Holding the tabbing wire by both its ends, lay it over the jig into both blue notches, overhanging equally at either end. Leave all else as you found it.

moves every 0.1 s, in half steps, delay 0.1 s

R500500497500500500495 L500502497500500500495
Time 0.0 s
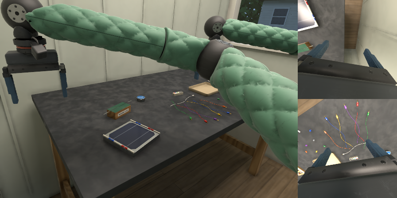C524 R571564461500600500410500456110e694527438 L428558373500600500410500456110e550529384

R493502498500502500500 L498504501502508499500
R483504498498506501491 L496510508503520498491
R472506496497510502500 L495520516505536496500
R462506497495512504495 L497526522506552495495
R452506497495516504500 L499530528506564495500
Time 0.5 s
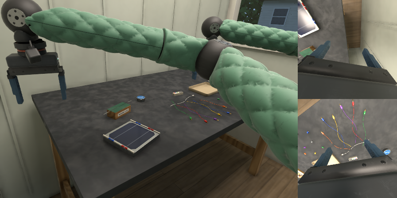C524 R567565461499600498408498461096e691527438 L427561376502600502403503475096e550528384

R445508497494518502496 L498532534509572495496
R442510497492518503500 L500534536512574496500
R444510496494520505495e447510503 L501532534514576495495
R444510496494520505500e446506502 L507530535515576496500
R442510497492520503495e443508501 L507528532516576498495e492474493
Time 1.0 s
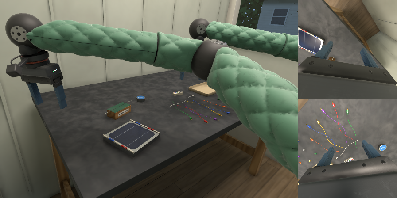C524 R552568460495600492403493478087e678530439 L428570386510599507410506543087e547528384

R445512497492520503500e442512500 L508528534517576499500e491460492
R442512497492520503496 L510526535520578500496e491466492
R443510498492520503500 L513526533521576501500e489474493
R445510497492518503495 L514524532521574501495e487454487
R445512494491518502500 L517522532521574504500e489460489
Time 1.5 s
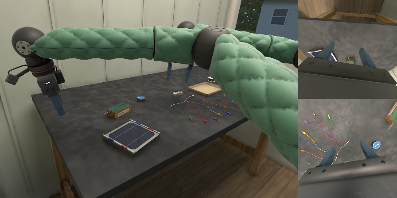C524 R536570460490599486401490497073e665531439 L430577396518597514460494591073e546520382

R444514496491520502495 L518518534524576504495e488474491
R443514498493520501500 L520520533524574504500e489482493
R443514498493520501496 L523520530526574505496e488478491
R445512497491518502500 L525516529528572506500e490474490
R445514497491518502495 L526514530529572508495
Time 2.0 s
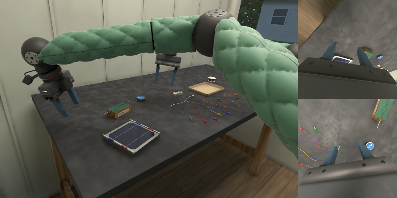C524 R521574460487597480402490516064e650534437 L436582405527594520528473592064e545510379

R445516497491520502500 L529512531530572510500
R445516497491520502496 L530514530530570510496
R448516498491518502500 L532512528530570510500
R446516496490518500495 L534510527533570510495
R448518498492518499500 L535508526534568512500
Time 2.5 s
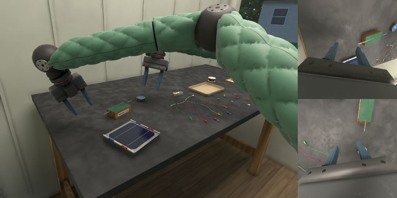C524 R506578460482595473406492534050e636538434 L443586414534591525580458544050e546507378

R448520498492518499500e433514476 L538508526535568513500
R448522498490518500500e436516473 L540506529538568513500
R450522498490520500500 L542504528538568513500e500492497
R455524497492518499500 L540502525535562513500e492468486
R463522498492514499500 L535502519530552512500e490470487
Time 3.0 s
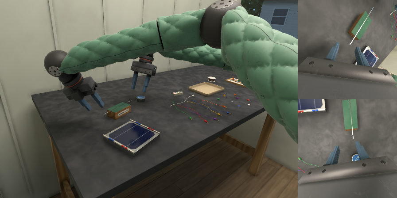C524 R491584460478592468413497550050e621542428 L454588421541585531590466474050e549504378

R472518496494510499500 L528498514526540510500e495486494
R480516497496508501500 L524502512519528508500e498502501
R490512500497506500500 L515500506511518504500
hold
hold
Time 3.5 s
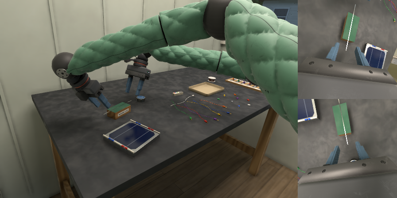C524 R485588460477591465418501557050e612545424 L459588425545583534580479444050e550499376

R503498498 L502500499
hold
hold
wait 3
R505500496 L504500499
hold
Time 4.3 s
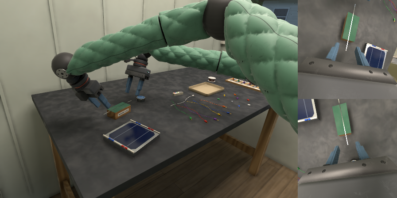C524 R485588459477591465418500557050e612545424 L459588425545583534581479445050e550499376

hold
hold
R502508496501500502490 L502508493500500500490
R499518493501500502479 L503518490501500502479
R499528493 L503526490
R498530494498500501488 L503530490500502500478
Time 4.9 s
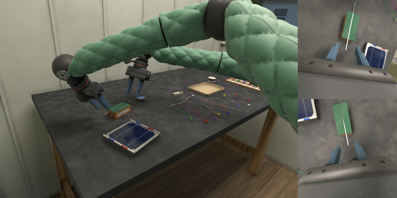C524 R485590459476591466418500557033e613546425 L459590424545583534581479445044e550499376

R499530496 L505528491
R500526497500500500497 L505524494498500501496
R503518498 L504518495
R503510498 L505510496
L503504498
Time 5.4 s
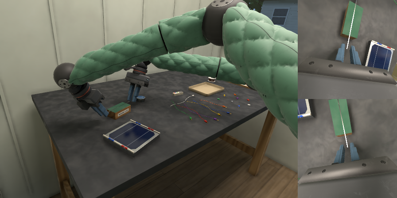C524 R485597458476591465418500557018e613550424 L460597422544583533580479444018e550503378

hold
R502500499500502500482 L502500499500500500482
L502500499
hold
hold
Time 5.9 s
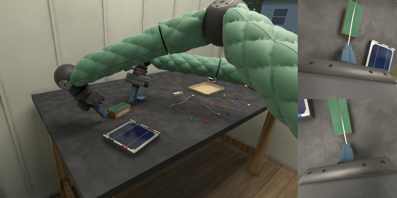C524 R485597458476591465418500557000e613551425 L460597422544583533580479444000e550503378

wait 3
R503494498 L502492499
R503484498 L500484497
R505474494 L502474493
R505472491e493486498 L504472489
R505480494 L504480492
hold
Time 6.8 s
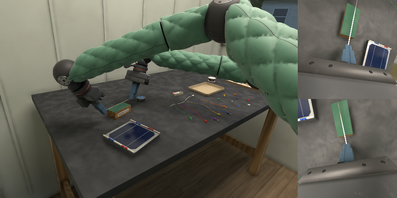C524 R485593457476591465418500557000e614548425 L460592421544583533580479444000e551500377

hold
hold
hold
hold
hold
R506500485 L505500484
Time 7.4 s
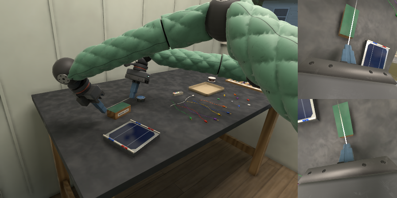C524 R485592457476590465418500557000e614547425 L461592421544583533580479444000e551500377

R511500469 L508500468500502500500e496496495
R519498453e531504514 L512496453e489468483
R522496440500502500500e539500518 L515496441500502500500e491460482
R525496428500504500500e542502518 L519496430500504500500e494462482
R527500421500504500500e545506519 L522502420e489454476
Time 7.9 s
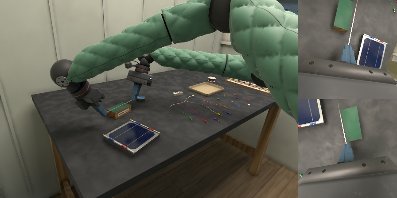C524 R488591447475591466418500558000e622547429 L463591412545583533580479443000e552493374

R528502418500504500500e539506515 L520500418500504500500e490458477
R528502415e535504513 L519500417498504501500e497474487
R528506418500504500500e534506512 L520506418498504501500
R526510419e525508509 L520510421498504501500
R522520437e518514507 L515520438
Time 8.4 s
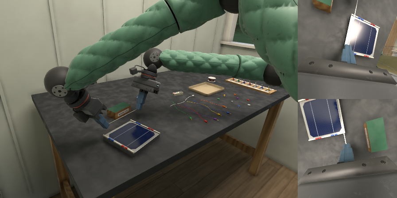C524 R495592425474591467421499561000e635547434 L469592391546583532578480441000e552483369

R516532455499502498500e511518504 L510532454499504498500
R509534475 L504534476
R504528492 L500528490
R503516498 L499516496
hold
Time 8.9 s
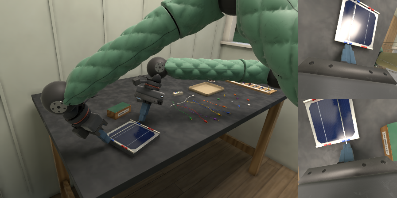C524 R498599415474591467422500562000e638550435 L471599381547583531576479439000e551484369

R503500500 L500500497
hold
hold
R502502499
L498502497
R502504499 L499504496
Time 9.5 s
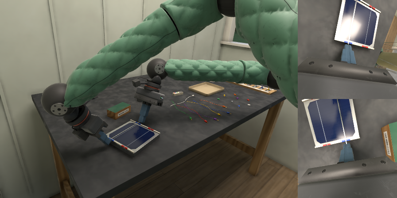C524 R498600415474591467422500562000e638551435 L471600381547583531576479439000e550485369

R503506500 L500506497
R503508500 L499506498
L499504498
R501504502
L500500497
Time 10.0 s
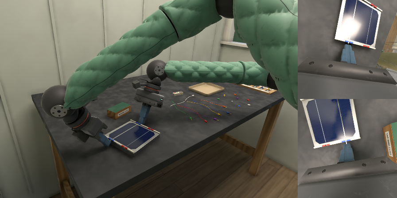C524 R497601415474591467422500562000e638552435 L471601381547583531576479439000e550486370

R503500500
hold
hold
R503500500501500502515 L499500498500500503515
hold
hold
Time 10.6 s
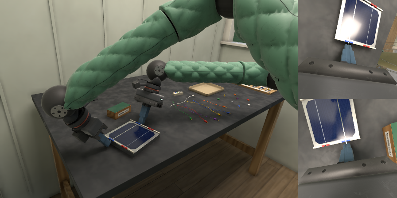C524 R497601415473590467422500562000e638552435 L471601381547583531577480439000e550486370

hold
R502500499 L502498499
R504492502 L498490497
R508478507500500500525 L492478493500500500525
R511456511 L485458491
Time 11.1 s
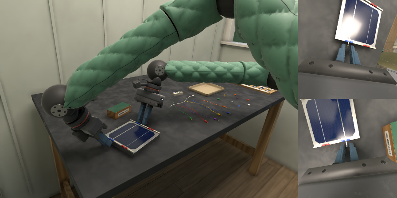C524 R498601416473590467422499562015e639552435 L470600380546583530577480439015e550485370

R515440513e506470501 L480442490e495492496
R518426517e507462502 L474430490e488470484
R518424517e508466501 L475426491
R513436513e500474500 L478436492
R510452510e502482499 L485452494
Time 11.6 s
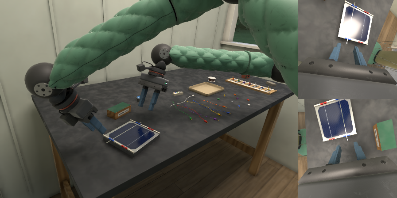C524 R501584420473590467422499562040e642543436 L464584378546583530577480439040e549477365

R506472508 L492474496
hold
hold
L502500499
hold
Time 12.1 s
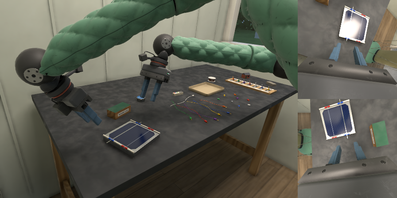C524 R503577422473590467422499562040e643540436 L462578377546583530577480439040e549475363

hold
R500502497
hold
hold
hold
hold
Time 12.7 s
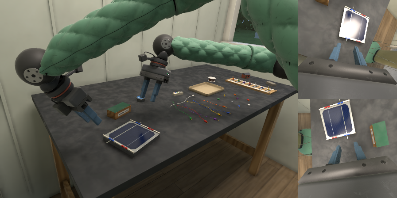C524 R502578421473590467422499562040e643540436 L462578377546583530577480439040e549475363

hold
hold
hold
hold
hold
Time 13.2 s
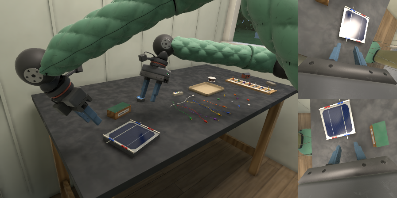C524 R502578421473590467422499562040e643540436 L462578377546583530577480439040e549475363

done
